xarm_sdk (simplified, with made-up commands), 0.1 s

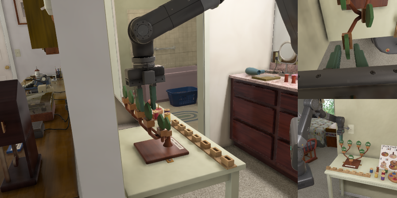R 569 254 238, -1 -1 -100, -68 -74 1, 27. Base. Camera 220 863 448, 47 -84 -26, -88 -47 -7
arm.set_servo_cartesian([568.9, 254.0, 238.5, 179.3, 0.3, -42.6])
arm.set_gripper_position(205)
base.move(0.0, 0.0, 0.0)

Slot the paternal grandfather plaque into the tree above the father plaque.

arm.set_servo_cartesian([568.2, 253.4, 241.5, 179.3, 0.3, -42.6])
base.move(0.0, 0.1, 0.0)
